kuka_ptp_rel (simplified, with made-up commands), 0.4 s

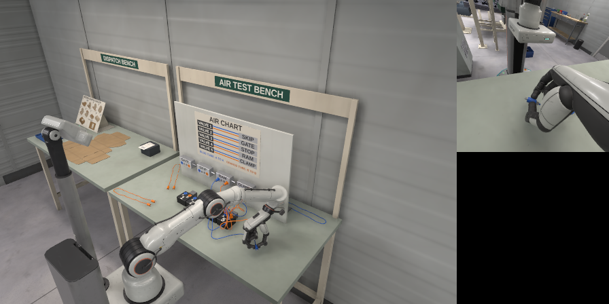R joints 16 66 46 -55 141 158, 591 -197 888, -25 -27 -93, -75 67 0, 0, tips 24 51 154, 26 80 157, 9 65 87, -14 62 78, -32 60 71. Torso joints 547. Base. Camera -395 -867 2063, 68 57 -46, 64 -77 -2

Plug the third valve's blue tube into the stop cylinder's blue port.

PTP_REL {A1 0.05, A2 -0.72, A3 0.13, A4 -1.01, A5 1.26, A6 -1.03}
SET_thumb({thumb_x 1.0, thumb_y 2.5, thumb_z -1.4})
SET_index({index_x 0.2, index_y -1.8, index_z -1.5})
SET_little({little_x 0.3, little_y -0.5, little_z 1.1})
